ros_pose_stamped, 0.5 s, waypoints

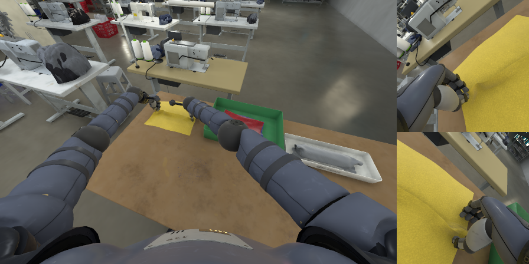R 723 30 15, 2 0 -100, 98 -21 2, 45, tips 15 18 124, 21 77 125, 4 78 125, -13 78 122, -27 79 109. L 762 262 41, 3 -1 -100, -97 23 -3, 0, tips 16 -44 122, 20 -56 125, 4 -53 124, -13 -51 122, -27 -52 109. Base. Head 0 52. Camera 124 0 621, 62 0 -79, 0 -100 0
right_pose: {position: {x: 0.7231, y: 0.0297, z: 0.0149}, orientation: {x: 0.778, y: 0.628, z: 0.005, w: 0.005}}
right_gripper: {position: 0.0446}
right_thumb: {thumb_x: 0.0148, thumb_y: 0.0178, thumb_z: 0.1240}
right_index: {index_x: 0.0206, index_y: 0.0770, index_z: 0.1253}
right_middle: {middle_x: 0.0038, middle_y: 0.0778, middle_z: 0.1250}
right_ring: {ring_x: -0.0127, ring_y: 0.0775, ring_z: 0.1216}
right_little: {little_x: -0.0274, little_y: 0.0793, little_z: 0.1093}
left_pose: {position: {x: 0.7624, y: 0.2623, z: 0.0411}, orientation: {x: -0.619, y: 0.785, z: -0.014, w: 0.007}}
left_gripper: {position: 0.0000}
left_thumb: {thumb_x: 0.0156, thumb_y: -0.0437, thumb_z: 0.1224}
left_index: {index_x: 0.0202, index_y: -0.0564, index_z: 0.1254}
left_middle: {middle_x: 0.0038, middle_y: -0.0533, middle_z: 0.1243}
left_ring: {ring_x: -0.0125, ring_y: -0.0506, ring_z: 0.1217}
left_little: {little_x: -0.0271, little_y: -0.0525, little_z: 0.1093}
base: {forward: 0.0000, left: 0.0000, turn_left: 0.000}
head: {pan: -0.002, tilt: 0.909}

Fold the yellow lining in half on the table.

right_pose: {position: {x: 0.7223, y: 0.0295, z: 0.0107}, orientation: {x: 0.779, y: 0.627, z: 0.007, w: 0.010}}
right_gripper: {position: 0.0311}
right_thumb: {thumb_x: 0.0160, thumb_y: 0.0304, thumb_z: 0.1223}
right_index: {index_x: 0.0206, index_y: 0.0689, index_z: 0.1242}
right_middle: {middle_x: 0.0038, middle_y: 0.0731, middle_z: 0.1248}
right_ring: {ring_x: -0.0126, ring_y: 0.0693, ring_z: 0.1216}
right_little: {little_x: -0.0273, little_y: 0.0719, little_z: 0.1093}
left_pose: {position: {x: 0.7632, y: 0.2623, z: 0.0404}, orientation: {x: -0.619, y: 0.785, z: -0.013, w: 0.006}}
left_thumb: {thumb_x: 0.0169, thumb_y: -0.0577, thumb_z: 0.1164}
left_index: {index_x: 0.0198, index_y: -0.0453, index_z: 0.1213}
left_middle: {middle_x: 0.0042, middle_y: -0.0496, middle_z: 0.1225}
left_ring: {ring_x: -0.0125, ring_y: -0.0505, ring_z: 0.1217}
left_little: {little_x: -0.0272, little_y: -0.0524, little_z: 0.1093}
